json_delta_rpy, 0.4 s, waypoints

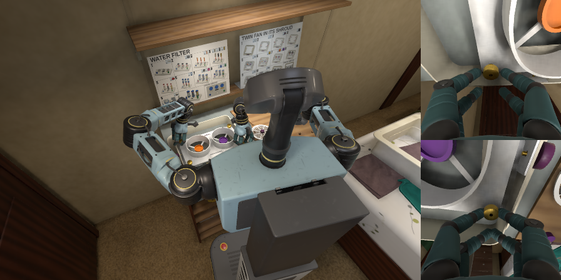R 409 -65 71, -22 -8 -97, 34 -94 0, 16, tips 19 -16 130, 19 17 131, -19 5 127, -19 -4 127. L 529 271 72, -4 33 -94, -99 -11 0, 30, tips 19 23 131, 19 -23 131, -19 -23 131, -19 22 131. Base. Camera -240 205 828, 69 -10 -72, -20 -98 -6

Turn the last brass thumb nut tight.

{"right": {"position": {"x": 0.2, "y": -0.8, "z": 0.5}, "rotation": {"roll": 0.0, "pitch": -0.1, "yaw": -0.6}, "grip": 0.01, "thumb": {"thumb_x": 0.7, "thumb_y": 31.0, "thumb_z": -18.9}, "index": {"index_x": -8.0, "index_y": -41.0, "index_z": -27.0}, "middle": {"middle_x": 0.0, "middle_y": -29.8, "middle_z": -22.7}, "ring": {"ring_x": 0.0, "ring_y": 30.0, "ring_z": -23.7}}, "left": {"position": {"x": -1.9, "y": -0.6, "z": -1.0}, "rotation": {"roll": -1.4, "pitch": -0.1, "yaw": 8.4}, "grip": 0.24, "thumb": {"thumb_x": 0.0, "thumb_y": -3.0, "thumb_z": 0.0}, "index": {"index_x": 0.0, "index_y": 2.6, "index_z": 0.0}, "middle": {"middle_x": 0.0, "middle_y": 2.2, "middle_z": 0.0}, "ring": {"ring_x": 0.0, "ring_y": -2.0, "ring_z": -0.1}}, "base": {"forward": 0.0, "left": -0.1, "turn_left": 0.0}}
